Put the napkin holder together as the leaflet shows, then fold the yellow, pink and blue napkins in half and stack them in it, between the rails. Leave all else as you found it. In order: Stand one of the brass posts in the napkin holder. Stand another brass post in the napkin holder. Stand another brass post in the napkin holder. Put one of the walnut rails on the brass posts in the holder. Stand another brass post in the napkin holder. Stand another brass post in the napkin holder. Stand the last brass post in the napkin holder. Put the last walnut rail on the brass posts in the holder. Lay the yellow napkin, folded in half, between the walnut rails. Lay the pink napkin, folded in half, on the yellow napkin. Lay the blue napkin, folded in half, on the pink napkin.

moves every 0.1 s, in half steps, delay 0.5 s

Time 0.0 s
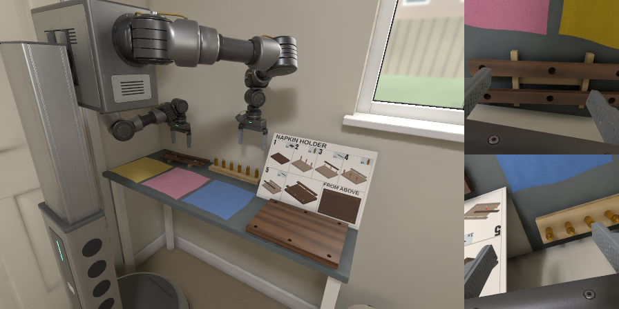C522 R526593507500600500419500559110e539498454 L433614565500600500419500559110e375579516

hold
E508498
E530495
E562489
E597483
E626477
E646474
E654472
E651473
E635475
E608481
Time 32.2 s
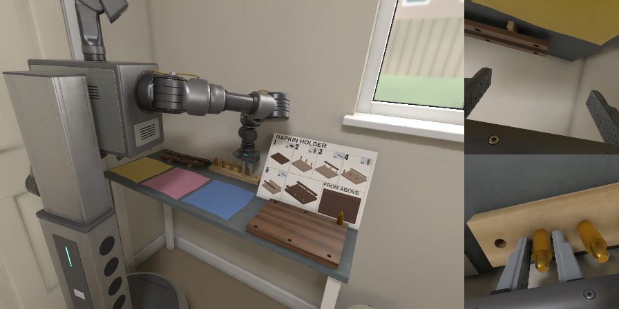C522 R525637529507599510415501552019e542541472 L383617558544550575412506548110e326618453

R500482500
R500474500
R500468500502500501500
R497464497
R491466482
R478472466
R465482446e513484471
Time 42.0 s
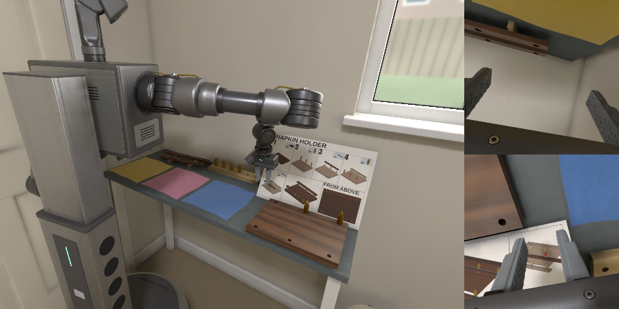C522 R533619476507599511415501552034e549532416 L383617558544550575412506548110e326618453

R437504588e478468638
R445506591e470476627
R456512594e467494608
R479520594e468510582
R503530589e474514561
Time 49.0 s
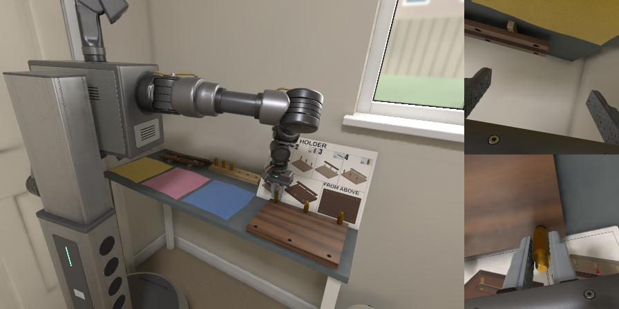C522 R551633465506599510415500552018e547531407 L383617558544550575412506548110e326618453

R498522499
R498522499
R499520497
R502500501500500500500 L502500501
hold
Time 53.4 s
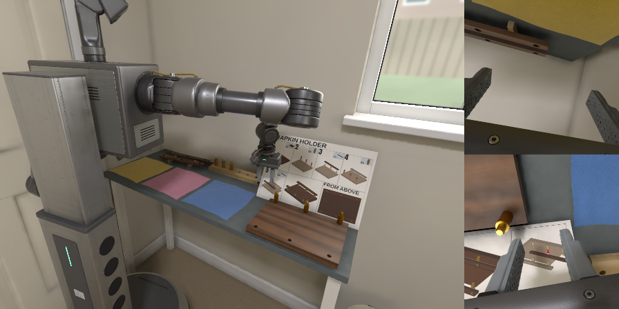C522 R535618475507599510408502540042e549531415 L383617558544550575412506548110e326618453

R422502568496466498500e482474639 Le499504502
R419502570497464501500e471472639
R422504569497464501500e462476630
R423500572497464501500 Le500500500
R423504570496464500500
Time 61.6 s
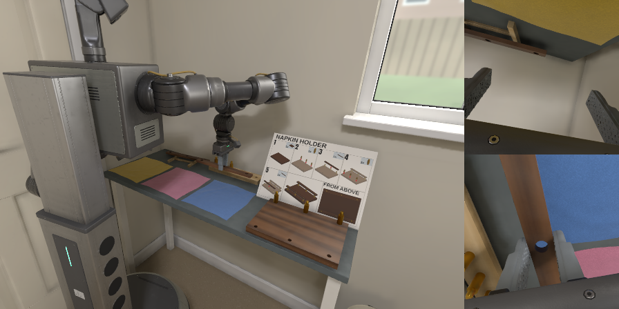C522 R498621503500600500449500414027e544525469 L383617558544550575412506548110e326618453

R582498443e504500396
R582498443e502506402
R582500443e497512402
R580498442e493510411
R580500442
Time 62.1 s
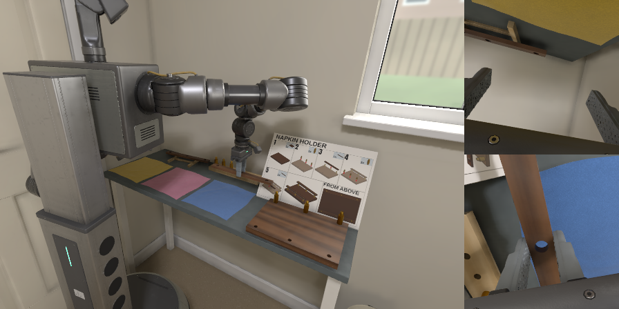C522 R516621489499600500449500414027e550526446 L383617558544550575412506548110e326618453

R579498444
R579500444
R580500442
R579500444
R576504449
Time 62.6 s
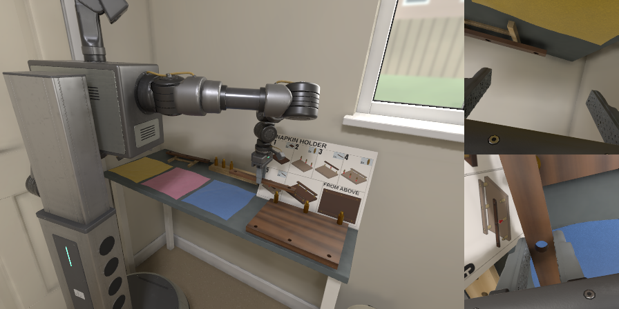C522 R537621475499600500449500414027e550528421 L383617558544550575412506548110e326618453

R573508452
R564510461
R556512469
R548512474
R541512477
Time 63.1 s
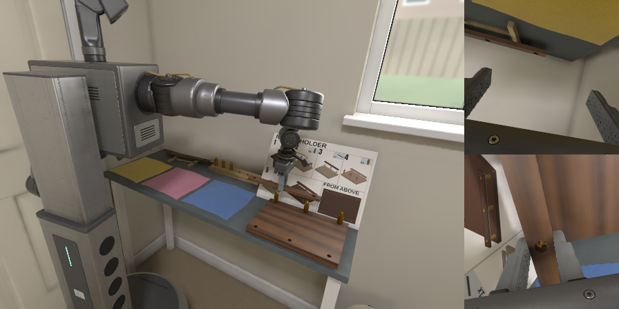C522 R557621461499600501449500414027e546530405 L383617558544550575412506548110e326618453

R532510484
R521508488
R511502494
hold
R499498502
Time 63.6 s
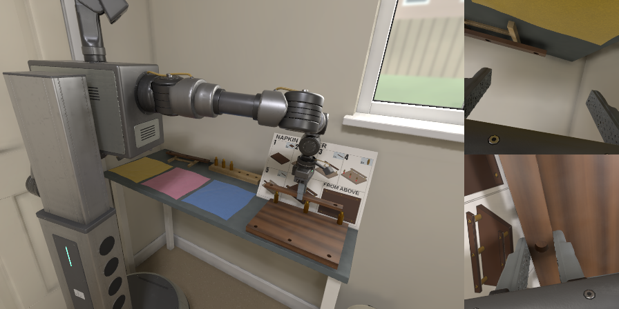C522 R572623451499600500449500414027e545531402 L383617558544550575412506548110e326618453

hold
hold
hold
hold
R499502502
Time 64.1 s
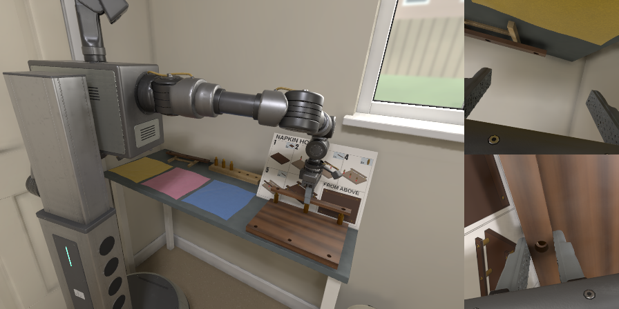C522 R578625448500600500448500414027e546531403 L383617558544550575412506548110e326618453

R497506501
R497508501
R498508499
R500508500
R500510500
R500512500
R500512500
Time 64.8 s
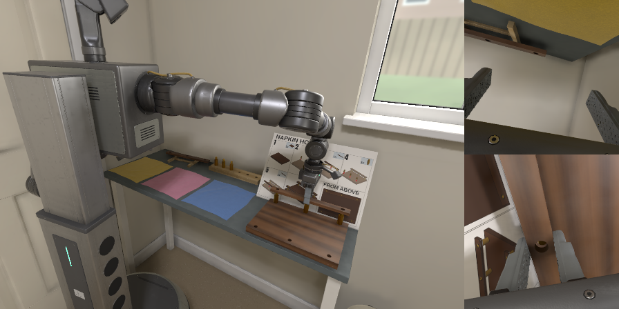C522 R577626449500600500449500414027e546531403 L383617558544550575412506548110e326618453

R500510500
R500508500
R500510500
R500512500
R500516500
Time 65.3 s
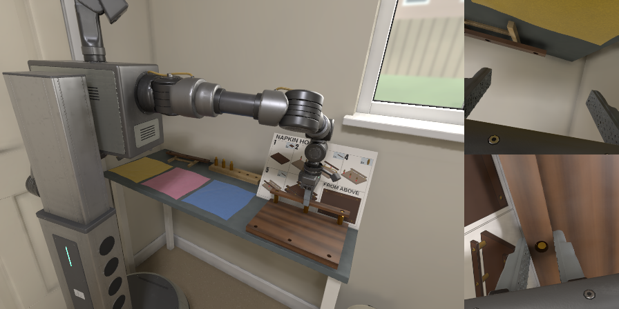C522 R577628449500600500449500414028e546531404 L383617558544550575412506548110e326618453

R500518500
R499520502
R499524502
R504502500
hold
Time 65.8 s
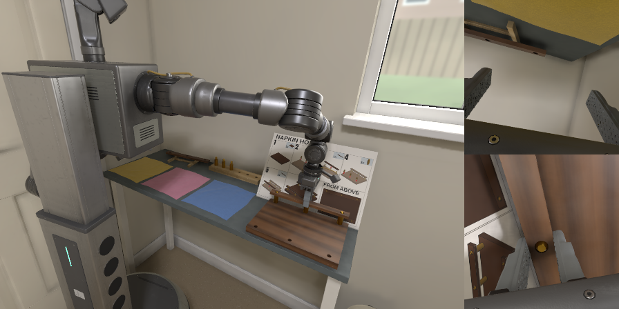C522 R577629448500600500449500414027e546531405 L383617558544550575412506548110e326618453

R504500502500500500500
hold
hold
hold
R502498501
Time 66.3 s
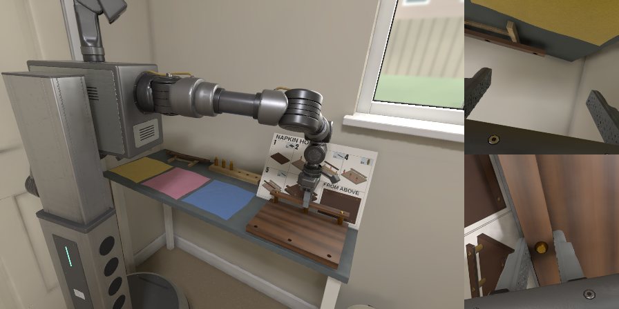C522 R578630448500600500448500414028e546531405 L383617558544550575412506548110e326618453

R502496501
hold
hold
hold
hold
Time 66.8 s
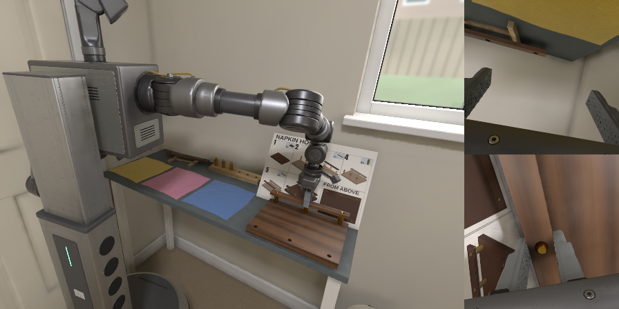C522 R578630448500600500448500414027e546531405 L383617558544550575412506548110e326618453

hold
R502500501
R502504501
R502506501
R502508501
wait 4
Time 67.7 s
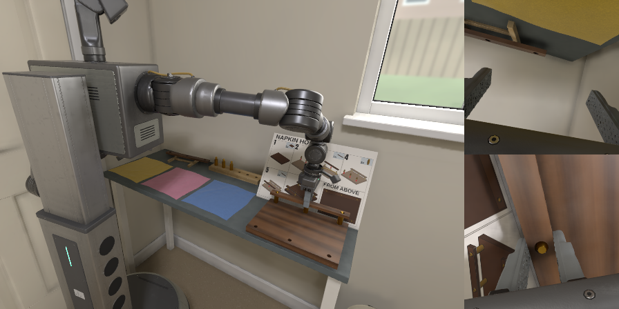C522 R578630448500600500448500414027e546531405 L383617558544550575412506548110e326618453

hold
R502510501
R502514501
R502516501
R502520501
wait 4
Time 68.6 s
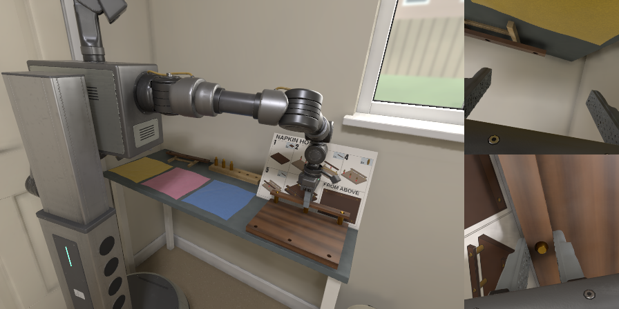C522 R578630448500600500448500414027e547531406 L383617558544550575412506548110e326618453

hold
hold
hold
R502514501
R502508501
R502504501
R502498501
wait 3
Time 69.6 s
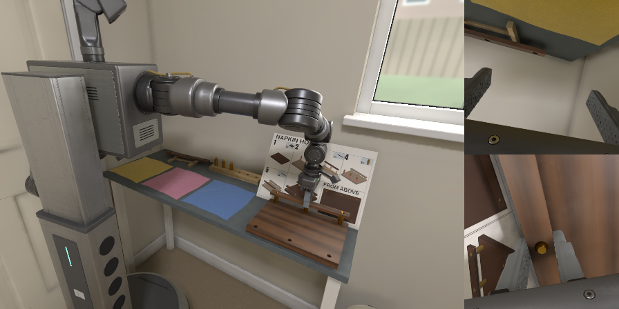C522 R578630448501600500448500414027e547531406 L383617558544550575412506548110e326618453

hold
hold
R501496503
R501494503
hold
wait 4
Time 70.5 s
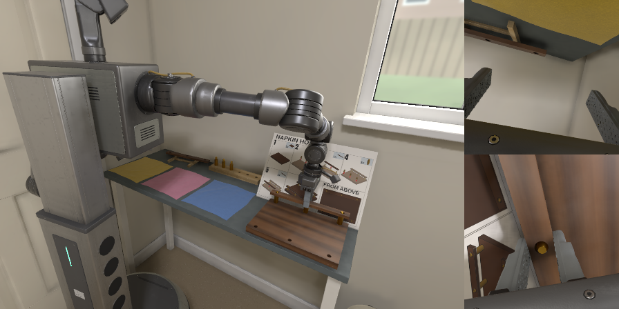C522 R578630448500600500448500414027e546531405 L383617558544550575412506548110e326618453

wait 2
R500492500
R498488499
R498482499
R500478500
R501480498
R502482496
hold
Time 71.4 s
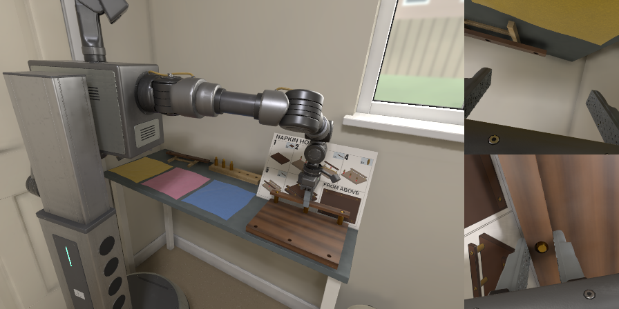C522 R577629449501600500448500414028e546531405 L383617558544550575412506548110e326618453

hold
hold
hold
R498500499
R498502499
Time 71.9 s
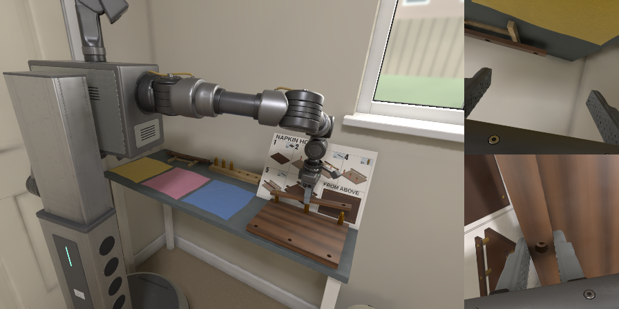C522 R578625448501600500448500414028e546531403 L383617558544550575412506548110e326618453

hold
R498504499
R498506499
R500498500500500500500
hold
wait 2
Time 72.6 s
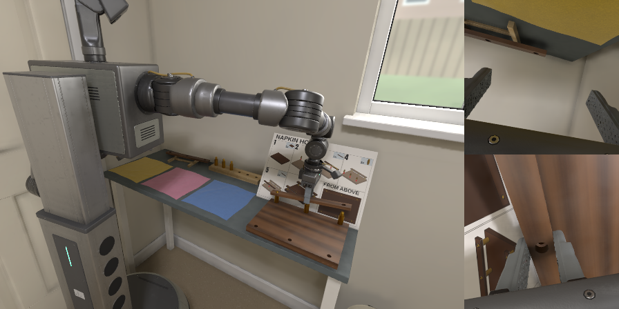C522 R577625448500600501448501415027e546531403 L383617558544550575412506548110e326618453

hold
hold
hold
R497500501
R497502501499500502500
R500504500
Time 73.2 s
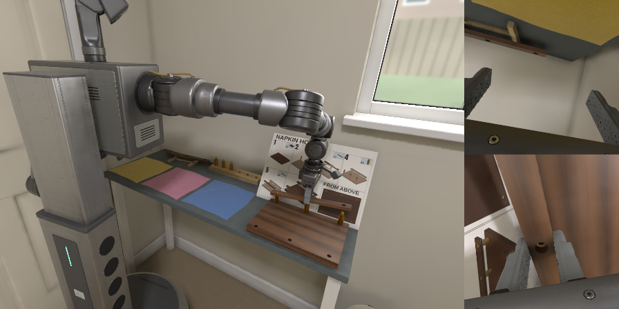C522 R578625448500600500448500414027e546531403 L383617558544550575412506548110e326618453

R500506500
hold
hold
hold
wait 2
R500502500
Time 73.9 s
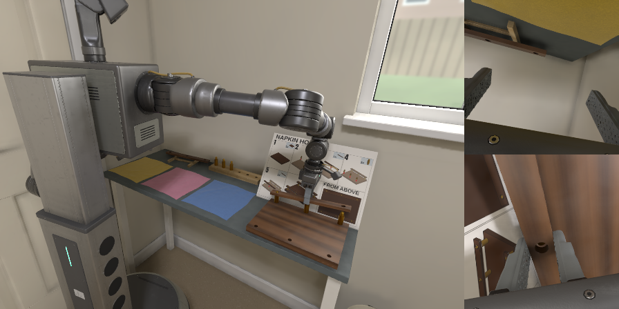C522 R577626448499600500448500415027e546531404 L383617558544550575412506548110e326618453

R500504500
R500506500
R500506500
hold
hold
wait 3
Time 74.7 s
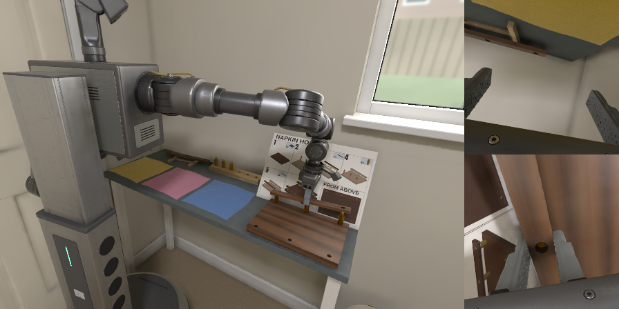C522 R577627448499600500448500415027e546531404 L383617558544550575412506548110e326618453

hold
R500502500
R500504500
R500506500
R500506500
R500506500
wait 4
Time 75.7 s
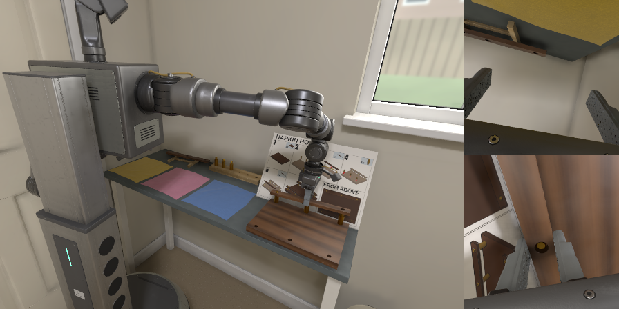C522 R577628448499600500448500415027e546531405 L383617558544550575412506548110e326618453

hold
hold
R500502500
R500504500
R500506500
R500506500
hold
R497502501
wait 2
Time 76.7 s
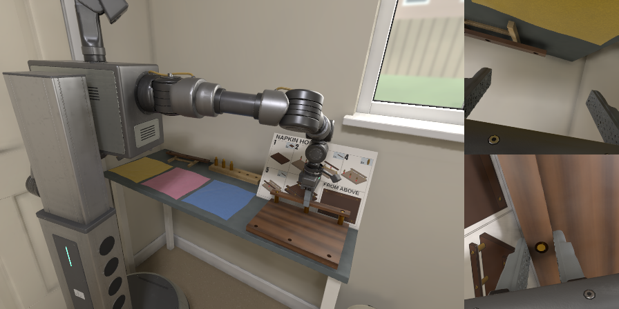C522 R578629448499600500448500415027e546531405 L383617558544550575412506548110e326618453

hold
R500502500
R500506500
R499510502
R499512502
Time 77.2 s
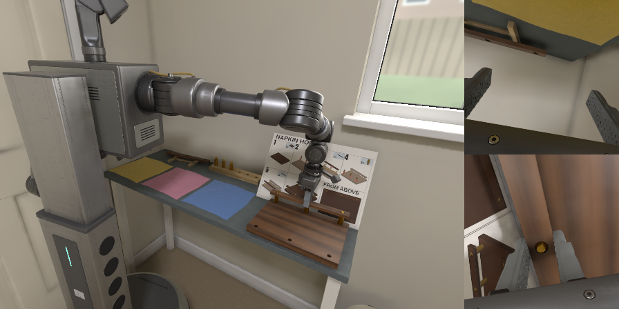C522 R577629448499600500448500415027e546531405 L383617558544550575412506548110e326618453

R500516500
R500520500
R500522500
R504504500
hold
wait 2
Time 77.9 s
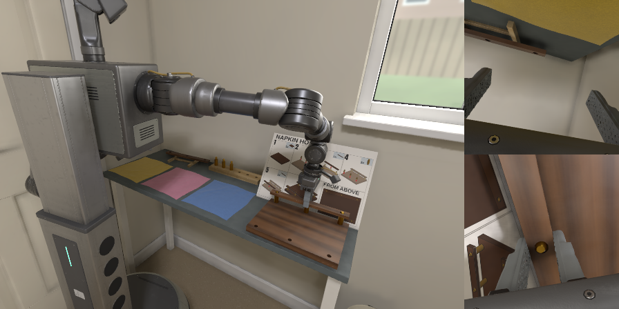C522 R577630448500600500448500415027e547531406 L383617558544550575412506548110e326618453

hold
hold
R502500501
hold
hold
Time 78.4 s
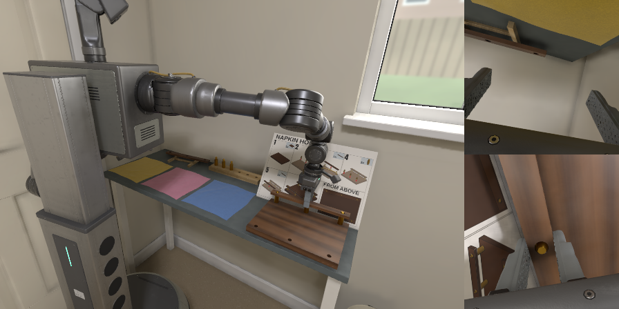C522 R578630448500600500448499415027e547531406 L383617558544550575412506548110e326618453

hold
R500500500
hold
hold
hold
hold
R500500500500500500513
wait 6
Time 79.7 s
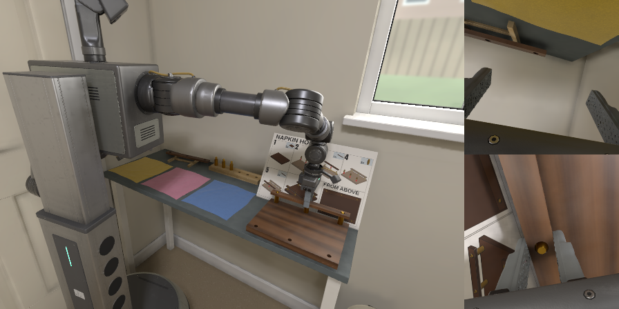C522 R578630448500600500448500415027e547531406 L383617558544550575412506548110e326618453

hold
R491502505
R482502511
R468500521
R456500528
R446500535
R440500538
R438498539
R438498538502502501500
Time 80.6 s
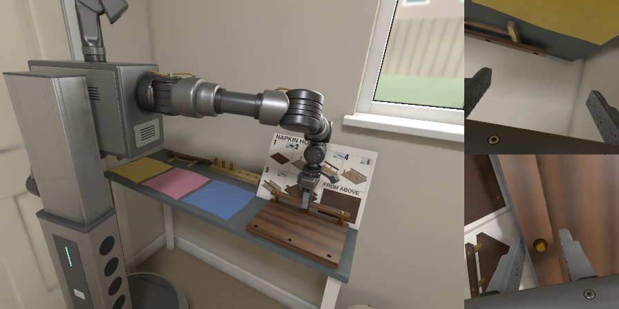C522 R576630449500600500448500415040e547531406 L383617558544550575412505548110e326618453

R442498535
R449500529
R461500522500500500500
R475500517
R487500509
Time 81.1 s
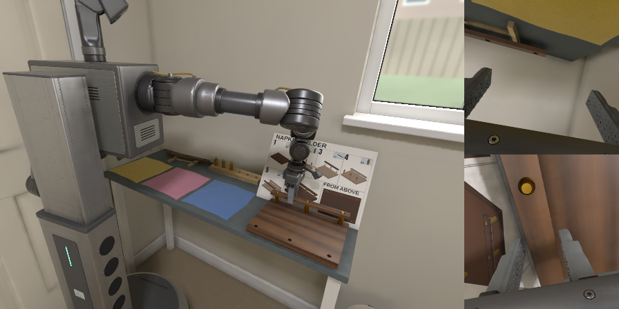C522 R562630459500600500448500415040e547531408 L383617558544550575412506548110e326618453

hold
R498500499
hold
hold
R500498500500500500460
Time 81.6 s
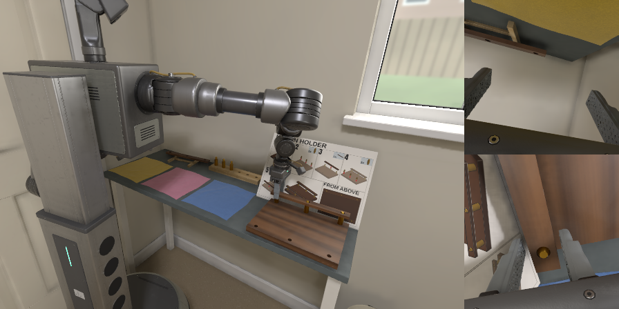C522 R552630464500600500447500415040e548531412 L383617558544550575412506548110e326618453

hold
hold
hold
hold
hold
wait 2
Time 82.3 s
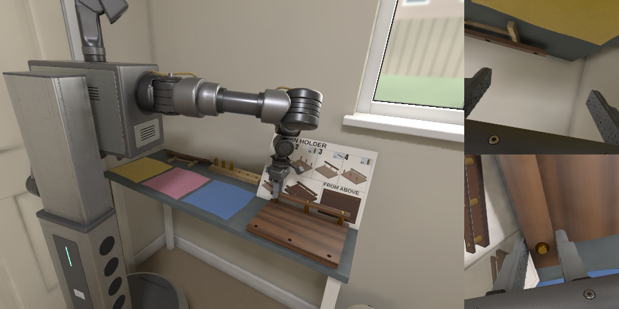C522 R551630465500600500447500415028e548531412 L383617558544550575412506548110e326618453

hold
hold
R500502500
R500506500
R500512500
R500516500
R500518500
hold
hold
R504502502500500500500
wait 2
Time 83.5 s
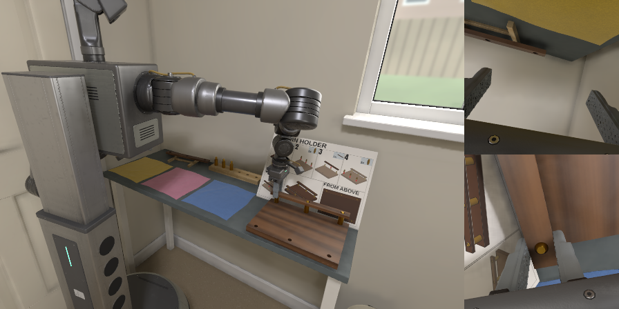C522 R551630465501600500447501415027e548531412 L383617558544550575412506548110e326618453

hold
R502504501
hold
R502502501
R502500501
R502496501
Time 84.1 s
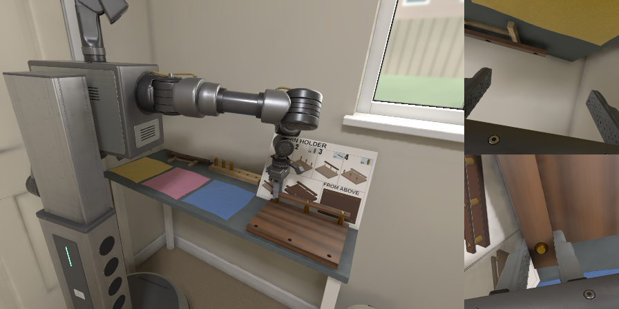C522 R551630465500600500447500415027e548531412 L383617558544550575412506548110e326618453

hold
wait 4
R500496500
hold
hold
R500496500
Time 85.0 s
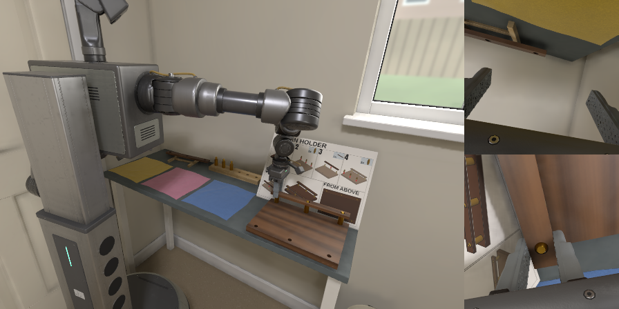C522 R551630465500600501447500415027e548531412 L383617558544550575412506548110e326618453

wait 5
R500498500
R500502500
R500506500
R500510500
hold
R503510499
R503510499
hold
hold
R502502501
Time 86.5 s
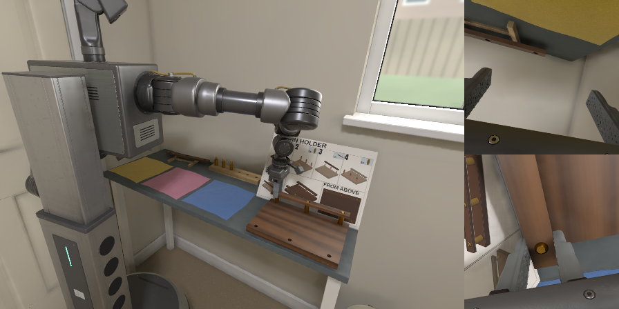C522 R551630465501600501447501415027e548531412 L383617558544550575412506548110e326618453

hold
hold
hold
R500500500500500500500
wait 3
R500500500500500500513
hold
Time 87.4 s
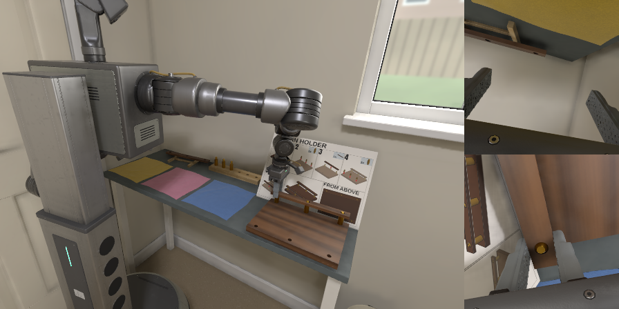C522 R551630465500600500447500415027e548531412 L383617558544550575412506548110e326618453

hold
hold
hold
hold
R500496500
R501488498
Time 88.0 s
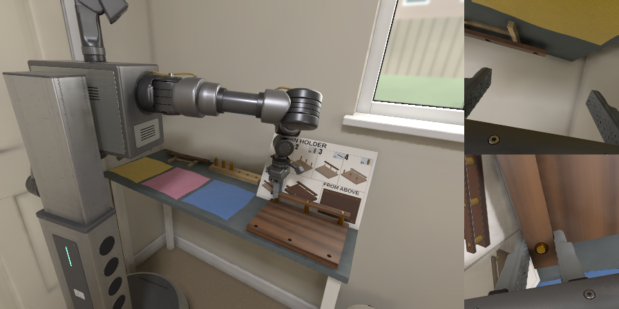C522 R551630465500600500447500415036e548531412 L383617558544550575412506548110e326618453

R498470499
R496456500
R485454508501510498500
R472466518501520498494
R460480530502528501500
R453492535502532501500
R450498536502534501500
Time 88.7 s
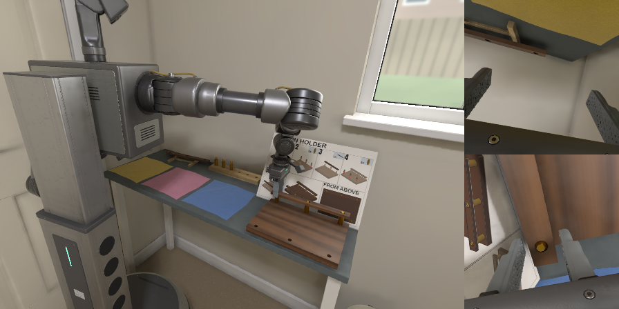C522 R551627465500600500447500415040e548531411 L383617558544550575412506548110e326618453

R450500536503536499500
R452498537504536500500
R452500537504536500500
R452500542502536501500
R451500544502536501500
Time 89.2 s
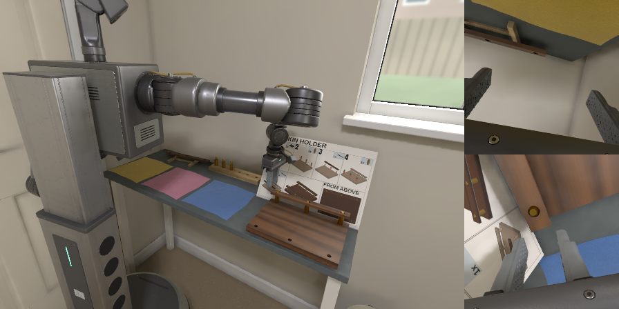C522 R543620471501600502431502428034e549530415 L383617558544550575412506548110e326618453

R453500544503534499500e505500566
R451502548504536500500e503494570
R451504554504536502500e499498579
R449504558504536502500
R449506562504534502500
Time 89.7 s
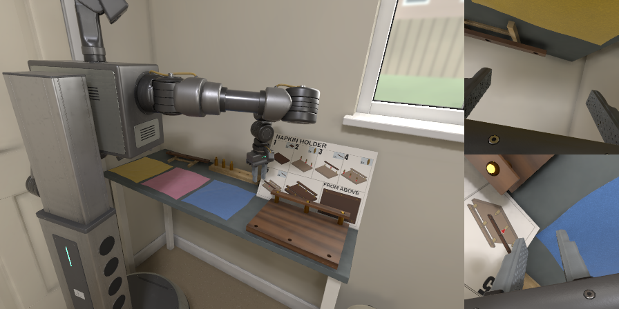C522 R532620479502600504414504450034e551530424 L383617558544550575412506548110e326618453

R448506569506534501500
R449508571506536501500e481504593
R450508569505536503500e473490596
R451508572505536503500e469488596
R452508570504534500500
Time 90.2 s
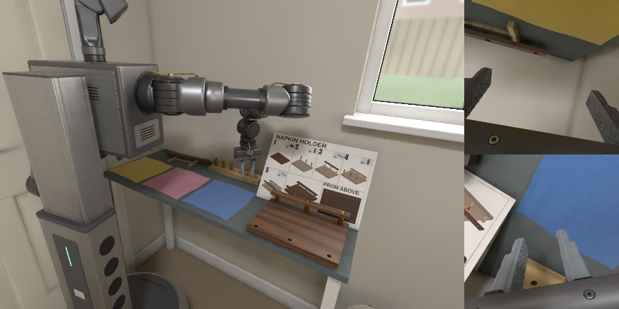C522 R520621492503600505402504479034e551531443 L383617558544550575412506548110e326618453

R456508566504534500500
R463510566505534503500
R472516566505534503500
R481520569504530502500
R500530571504528502500
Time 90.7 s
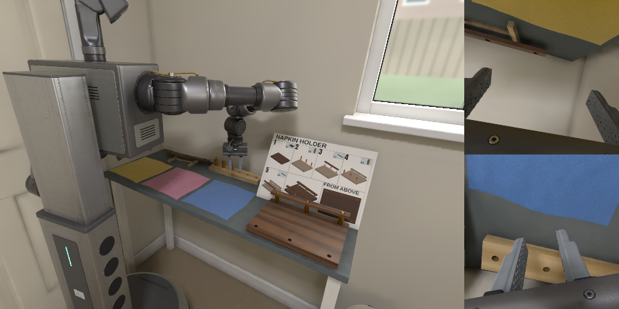C522 R507622510504600509401504510034e545530467 L383617558544550575412505548110e326618453

R516540571503524503500
R522542557502518501500
R521536541502510501500
R515530525502506501500
R511526518
